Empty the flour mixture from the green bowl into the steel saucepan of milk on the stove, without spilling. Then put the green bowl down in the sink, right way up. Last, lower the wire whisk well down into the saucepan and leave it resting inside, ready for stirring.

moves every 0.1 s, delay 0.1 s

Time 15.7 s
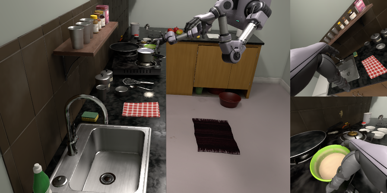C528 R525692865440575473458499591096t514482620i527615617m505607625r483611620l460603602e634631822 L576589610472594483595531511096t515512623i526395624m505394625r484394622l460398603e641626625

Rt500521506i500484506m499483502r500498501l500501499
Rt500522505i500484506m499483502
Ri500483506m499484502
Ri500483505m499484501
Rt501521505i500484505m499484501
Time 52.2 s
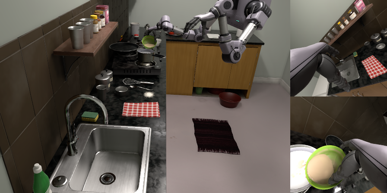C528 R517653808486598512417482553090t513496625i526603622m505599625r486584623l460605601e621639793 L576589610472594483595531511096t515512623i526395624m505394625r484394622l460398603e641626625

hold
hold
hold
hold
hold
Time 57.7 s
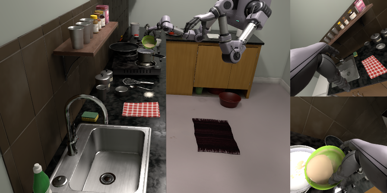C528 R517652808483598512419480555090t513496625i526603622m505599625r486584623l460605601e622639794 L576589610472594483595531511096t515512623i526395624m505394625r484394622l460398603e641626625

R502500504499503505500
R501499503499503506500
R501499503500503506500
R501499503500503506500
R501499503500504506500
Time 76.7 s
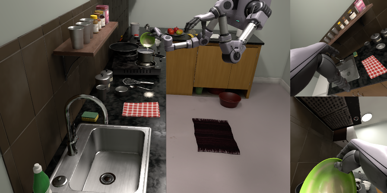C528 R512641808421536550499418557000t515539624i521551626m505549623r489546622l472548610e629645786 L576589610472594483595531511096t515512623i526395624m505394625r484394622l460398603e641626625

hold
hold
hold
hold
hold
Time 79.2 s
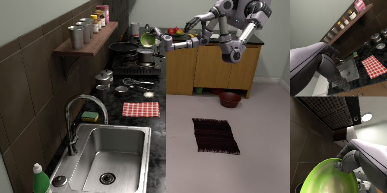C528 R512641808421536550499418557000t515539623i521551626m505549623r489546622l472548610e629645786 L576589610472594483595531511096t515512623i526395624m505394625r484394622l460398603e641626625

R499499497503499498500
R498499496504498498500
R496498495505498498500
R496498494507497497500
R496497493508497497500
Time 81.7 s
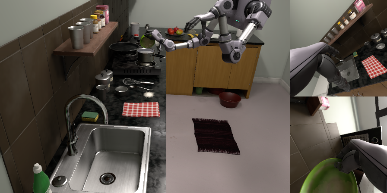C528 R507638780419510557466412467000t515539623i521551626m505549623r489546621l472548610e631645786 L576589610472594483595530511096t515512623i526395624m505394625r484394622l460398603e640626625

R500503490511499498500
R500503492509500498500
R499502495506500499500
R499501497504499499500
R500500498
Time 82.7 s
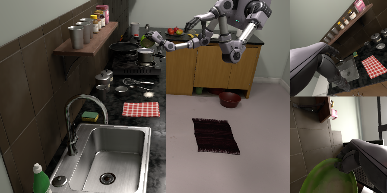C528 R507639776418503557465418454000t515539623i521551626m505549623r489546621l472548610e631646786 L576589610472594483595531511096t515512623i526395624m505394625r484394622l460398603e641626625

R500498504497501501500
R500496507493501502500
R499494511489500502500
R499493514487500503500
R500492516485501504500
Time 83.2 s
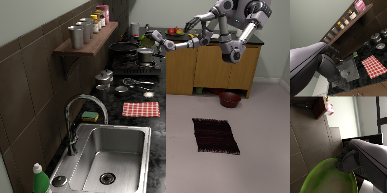C528 R506637781418509557467412467000t515539623i521551626m505549623r489546621l472548610e631645787 L576589610472594483595531511096t515512623i526395624m505394625r484394622l460398603e641626625

R500492517483502504500
R501493518482502504500
R501494519482502505500i498473485m500491494
R502496519482503506500
R502497519483503506500
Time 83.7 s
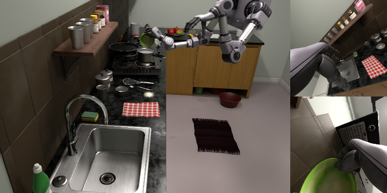C528 R507635790419522554473404499000t515539624i521551626m505549623r489546621l472548610e630645787 L576589610472594483595531511096t515512623i526395624m505394625r484394622l460398603e641626625

R503498518483503505500
R504499519483504506500
R505500518483505506500
R505500516483504505500
R505500514484502504500
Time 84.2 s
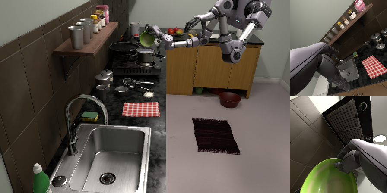C528 R509635800420531551483406531000t515539624i521551626m505549623r489546621l472548610e630645787 L576589610472594483595531511096t515512623i526395624m505394625r484394622l460398603e641626625

R506501513484501502500
R506502511484498499500
R505502509484495497500
R505503507485493496500
R505504505485492495500
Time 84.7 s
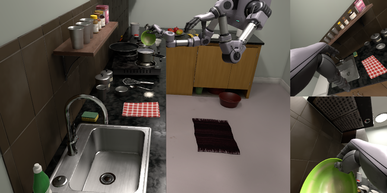C528 R511636805418546535478420555000t515539624i521551626m505549623r489546621l472548610e634646791 L576589610472594483595531511096t515512623i526395624m505394625r484394622l460398603e641626625

R505505503485492494500
R505505503485491494500
R504506503485491494500
R504506503485491495500
R504506502485491495500
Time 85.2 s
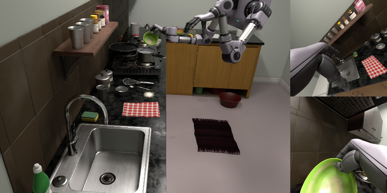C528 R513640806421560509461438569000t515539624i521551626m505549623r489546621l472548610e639646796 L576589610472594483595530511096t515512623i526395624m505394625r484394622l460398603e641626625

R505507502484491494500
R505508501485491494500
R504507500485491494500
R505508500484490494500
R505508499484490494500
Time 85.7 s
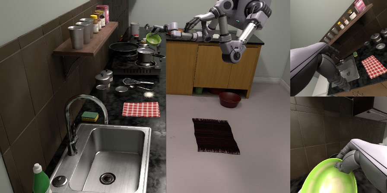C528 R516644805430567475442467574000t515539624i521551626m505549623r489546621l472548610e643641810 L576589610472594483595531511096t515512623i526395624m505394625r484394622l460398603e641626625

R505508498485491494500
R504508497485491494500
R505507498486491494500
R505506499488493495500
R504505498490494496500
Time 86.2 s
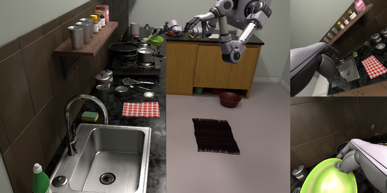C528 R519648803442564450429490570000t515539624i521551626m505549623r489546621l472548610e645636820 L576589610472594483595530511096t515512623i526395624m505394625r484394622l460398603e641626625

R502504498493496497500t505533483
R501501499496498498500
hold
hold
hold
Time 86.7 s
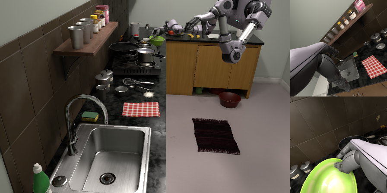C528 R520649802447561441425499566000t515539624i521551626m505549623r489546621l472548610e645632825 L576589610472594483595531511096t515512623i526395624m505394625r484394622l460398603e641626625

B501501500
B503504500
B505508500
B508512501
B512517501
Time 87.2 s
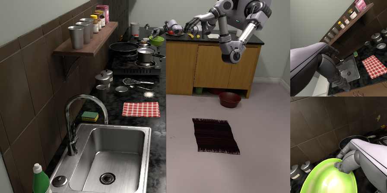C528 R519649798447562441425499566000t515539624i521551626m505549623r489546621l472548610e644632822 L575590607472594483595530511096t515512623i526395624m505394625r484394622l460398603e639626621

B515521501
B518525501
B520529501
B522532501
B525536501
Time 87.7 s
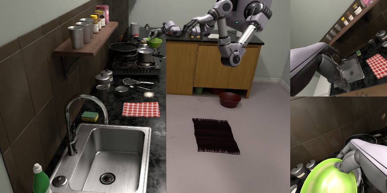C528 R513649784447561441425499566000t515539624i521551626m505549623r489546621l472548610e639632810 L570589593472594483595531511096t515512623i526395624m505394625r484394622l460398603e635626610

B528540501
B530543502
B532546502
B534549502
B536551502
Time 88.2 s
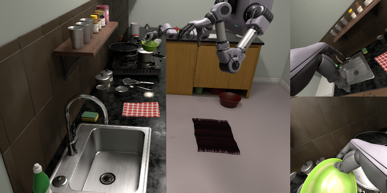C528 R502649755448562441425499566000t515539624i521551626m505549623r489546621l472548610e626632779 L560590564472594482595531512096t515512623i526395624m505394625r484394622l460398603e624626579

B537553502
Rt504533483i498472484 B538555502
B540558502
B542561502
B543562502
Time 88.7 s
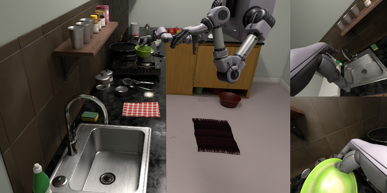C528 R488649719448561440424499565000t515539624i521551626m505549623r489546621l472548610e613632745 L548589529472594482594531512096t515512623i526395624m505394625r484394622l460398603e612626544

B543561503
B543561503
B544563502
B544563502
B543562502
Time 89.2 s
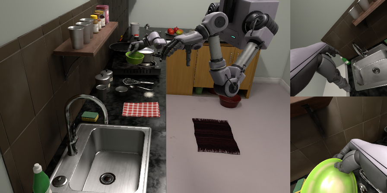C528 R475649683449561440424499565000t515539624i521551626m505549623r489546621l472548610e601632714 L536589493472594482594531513096t515512623i526395624m505394625r484394622l460398603e601626513

R500500502 B544563503
B543563503
B543562502
B542560502
B540557502
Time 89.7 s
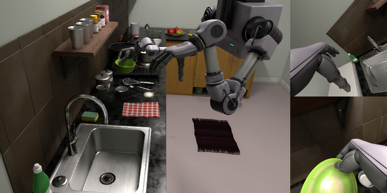C528 R459649641449561440423499564000t515539624i521551626m505549623r489546621l472548610e584632669 L523589451472594482594531514096t515512623i526395624m505394625r484394622l460398603e586626468

B539556502
B537553502
B535550502
B534549502
R500500499 B532546502
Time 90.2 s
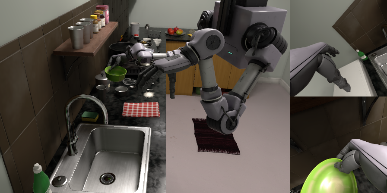C528 R448649608450561439423499563000t515539624i521551626m505549623r489546621l472548610e572632637 L512589419472594482594531515096t515512623i526395624m505394625r484394622l460398603e576626436

B531544502
B528540501
B525536501
B523533501
B520529501
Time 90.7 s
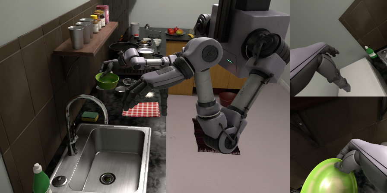C528 R439649583450562439422499563000t515539624i521551626m505549623r489546621l472548610e563632612 L505589394472594481594530515096t515512623i526395624m505394625r484394622l460398603e568626412

B517524501
B514520501
B511516501
B508512501
B506508500
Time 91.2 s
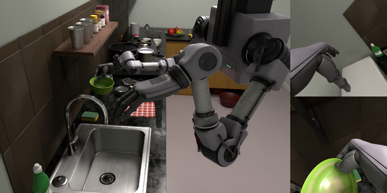C528 R435649570450561439422499563000t515539624i521551626m505549623r489546621l472548610e559632600 L501589382472594481594531515096t515512623i526395624m505394625r484394622l460398603e565626400

hold
hold
hold
hold
hold
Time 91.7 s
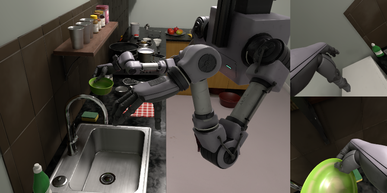C528 R435649570450561439422499563000t515539624i521551626m505549623r489546621l472548610e558632600 L501589381472594481594530515096t515512623i526395624m505394625r484394622l460398603e564626399

R500501500 L500501500
R500506500e500506500 L500506500e500506500
R500513500e500513500 L500513500e500513500
R500520500e500520500 L500520500e501520500
R500525500e501523498 L500525500e503524500
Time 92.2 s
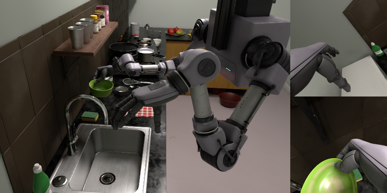C528 R435654570450562439422499563000t515539624i521551626m505549623r489546621l472548610e558637599 L501595381472594481594531515096t515512623i526395624m505394625r484394622l460398603e565631399

R500527500e501524498 L500527500e504525500
R500524500e500522499 L500524500e502523500
R500521500e500521500 L500521500e500521500
R500519500e500520501 L500519500e499520500
R500520500e500520501 L500520500e500521500
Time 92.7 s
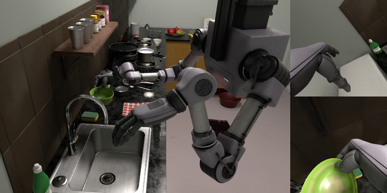C528 R435667569450561439422499563000t515539624i521551626m505549623r489546621l472548610e559649598 L501607381472594481594531515096t515512623i526395624m505394625r484394622l460398603e566643399

R500521501t506533483i497471483r500497499e500521500 L500521500e500521500
R500519500e500520501 L500520500e499520500
R500520500e500521501 L500520500e499521500
R500518500e499520502 L500518500e497519499
R500513500e499516503 L500512500e495514499
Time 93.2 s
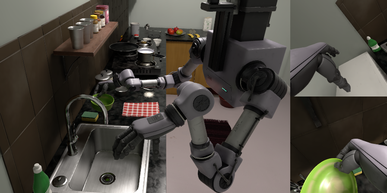C528 R435677569450561439422499563000t515539624i521550626m505549623r489546622l472548610e559658599 L501617381472594481594531515096t515512623i526395624m505394625r484394622l460398603e565652399

hold
hold
hold
hold
L500501500
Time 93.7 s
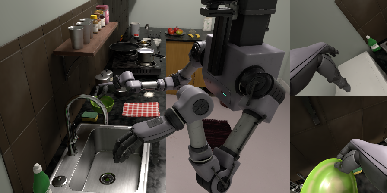C528 R435679569450561439422499563000t515539624i521550626m505549623r489546622l472548610e558662599 L501619381472594481594531515096t515512623i526395624m505394625r484394622l460398603e564656399

R501500497500499500500
R503502489501496500500
R506505478501492499500
R508507466502489499500
R510508457503486499500
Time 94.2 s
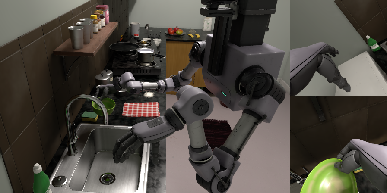C528 R438681561457563435416499554000t515539624i521550626m505549623r489546622l472548610e559665595 L501619381472594481594531515096t515512623i526395624m505394625r484394622l460398603e564656399

R512509452503484499500
R513511450503483498500
R513512451503483498500
R513513451503483499500
R514515452504484499500
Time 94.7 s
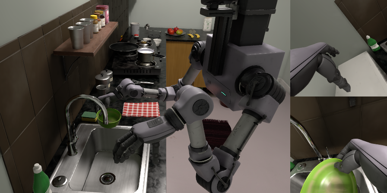C528 R446687535479568430404498527000t515539624i521550625m505549623r489546622l472548610e559674578 L501619381472594481594531515096t515512623i526395624m505394625r484394622l460398603e564656399

R514517451504484499500
R514519453503484499500
R513521455503485499500
R513525458503486500500
R512530461503488500500
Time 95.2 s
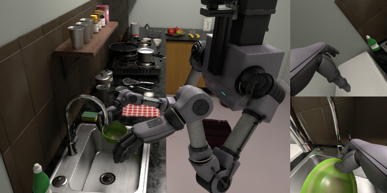C528 R454696513497572431400498502000t515539624i521550625m505549623r489546622l472548610e559678561 L501619381472594481594531515096t515512623i526395624m505394625r484394622l460398603e564656399

R510536470502491500500
R508542478501495500500
R506547486500498500500
R505551490
R504549492
